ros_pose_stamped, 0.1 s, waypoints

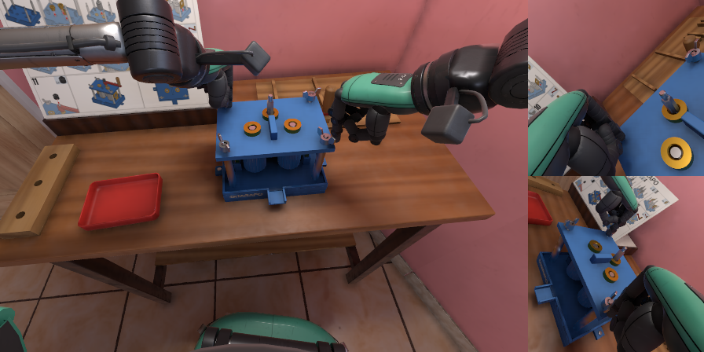R 437 -83 981, 10 15 -98, 61 77 18, 0, tips 21 44 80, 17 50 125, 6 43 75, -10 40 66, -22 39 59. L 509 126 980, 17 -1 -99, -98 5 -17, 0, tips 21 -44 80, 17 -51 125, 6 -43 75, -10 -40 66, -22 -39 60. Base. Head 6 46. Camera 142 8 1266, 58 8 -81, 11 -99 -2
right_pose: {position: {x: 0.4373, y: -0.0826, z: 0.9808}, orientation: {x: 0.325, y: 0.942, z: 0.086, w: 0.023}}
right_gripper: {position: 0.0000}
right_thumb: {thumb_x: 0.0209, thumb_y: 0.0437, thumb_z: 0.0803}
right_index: {index_x: 0.0169, index_y: 0.0497, index_z: 0.1251}
right_middle: {middle_x: 0.0062, middle_y: 0.0434, middle_z: 0.0747}
right_ring: {ring_x: -0.0099, ring_y: 0.0404, ring_z: 0.0660}
right_little: {little_x: -0.0222, little_y: 0.0387, little_z: 0.0595}
left_pose: {position: {x: 0.5087, y: 0.1257, z: 0.9803}, orientation: {x: -0.686, y: 0.723, z: -0.064, w: 0.057}}
left_gripper: {position: 0.0000}
left_thumb: {thumb_x: 0.0214, thumb_y: -0.0441, thumb_z: 0.0803}
left_index: {index_x: 0.0169, index_y: -0.0508, index_z: 0.1254}
left_middle: {middle_x: 0.0059, middle_y: -0.0432, middle_z: 0.0747}
left_ring: {ring_x: -0.0100, ring_y: -0.0399, ring_z: 0.0664}
left_little: {little_x: -0.0225, little_y: -0.0388, little_z: 0.0598}
base: {forward: 0.0000, left: 0.0000, turn_left: 0.000}
head: {pan: 0.111, tilt: 0.804}

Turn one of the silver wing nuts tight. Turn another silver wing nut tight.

right_pose: {position: {x: 0.4257, y: -0.0677, z: 0.9812}, orientation: {x: 0.328, y: 0.941, z: 0.084, w: 0.023}}
right_thumb: {thumb_x: 0.0209, thumb_y: 0.0439, thumb_z: 0.0799}
right_index: {index_x: 0.0161, index_y: 0.0483, index_z: 0.1244}
right_middle: {middle_x: 0.0064, middle_y: 0.0439, middle_z: 0.0751}
right_ring: {ring_x: -0.0099, ring_y: 0.0406, ring_z: 0.0661}
right_little: {little_x: -0.0217, little_y: 0.0389, little_z: 0.0592}
left_pose: {position: {x: 0.5062, y: 0.1440, z: 0.9799}, orientation: {x: -0.686, y: 0.723, z: -0.062, w: 0.053}}
left_thumb: {thumb_x: 0.0213, thumb_y: -0.0442, thumb_z: 0.0803}
left_index: {index_x: 0.0179, index_y: -0.0428, index_z: 0.1225}
left_middle: {middle_x: 0.0058, middle_y: -0.0438, middle_z: 0.0752}
left_ring: {ring_x: -0.0100, ring_y: -0.0399, ring_z: 0.0663}
left_little: {little_x: -0.0224, little_y: -0.0388, little_z: 0.0597}
base: {forward: -0.0002, left: 0.0002, turn_left: 0.001}
head: {pan: 0.118, tilt: 0.801}
